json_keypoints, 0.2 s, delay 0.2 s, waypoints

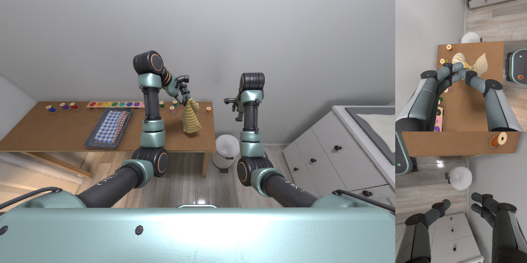R 590 -208 181, 21 -5 -98, 98 0 21, 39, tips 0 -29 145, 12 27 146, -12 27 146. L 606 53 278, 29 -44 -85, -95 0 -32, 0, tips 0 4 142, 12 -4 144, -12 -5 145. Base. Head 0 56. Camera 126 0 710, 56 0 -83, 0 -100 0
{"right": {"points": [564.3, -202.1, 298.0, 561.2, -207.8, 174.6, 618.4, -207.9, 187.1], "thumb": [0.0, -28.6, 145.3], "index": [11.5, 27.0, 146.4], "middle": [-11.5, 27.1, 146.3]}, "left": {"points": [571.9, 105.7, 380.5, 596.8, 52.9, 275.2, 615.7, 52.9, 281.6], "thumb": [0.0, 3.7, 142.3], "index": [11.5, -4.0, 144.2], "middle": [-11.5, -5.5, 145.0]}, "base": [0.0, 0.0, 0.000], "head": [-0.001, 0.979]}

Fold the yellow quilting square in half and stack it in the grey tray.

{"right": {"points": [564.2, -202.2, 298.0, 560.9, -208.0, 174.5, 618.7, -207.7, 187.2], "thumb": [0.0, -28.9, 145.2], "index": [11.5, 27.4, 146.2], "middle": [-11.5, 27.5, 146.2]}, "left": {"points": [571.3, 110.4, 372.9, 596.8, 62.9, 265.2, 615.7, 62.9, 271.5], "thumb": [0.0, -12.7, 132.5], "index": [11.5, 7.4, 138.2], "middle": [-11.5, 7.9, 138.1]}, "base": [0.1, 0.1, 0.000], "head": [-0.010, 0.978]}
